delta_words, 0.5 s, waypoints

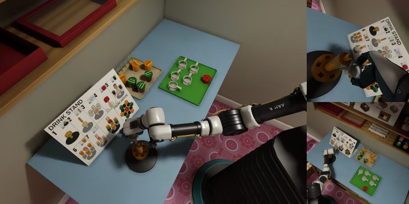R -98 826 335, -3 99 17, -99 -1 -10, 48, tips 15 15 124, 24 78 125, 6 78 125, -10 43 56, -22 42 51. Base. Camera 1745, 0 84 54, 100 0 0

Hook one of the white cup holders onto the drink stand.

R down 5 tipaway 1 cw 1 tipleft 1 close 15t502522496i499489499m500489498r500500500l500500500 B500500500
